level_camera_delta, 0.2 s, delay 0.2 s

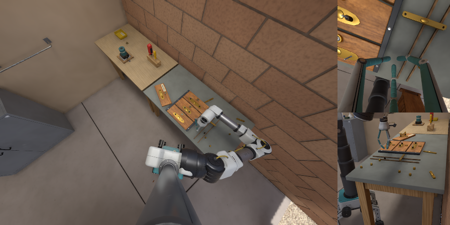R 274 1058 265, 0 100 0, 57 0 -82, 21, tips 0 -17 199, 15 9 199, -15 9 199. Base. Camera 1124, 0 93 36, 100 0 0

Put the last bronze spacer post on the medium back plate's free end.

R571518452499486499499t500501500i500499500m500499500
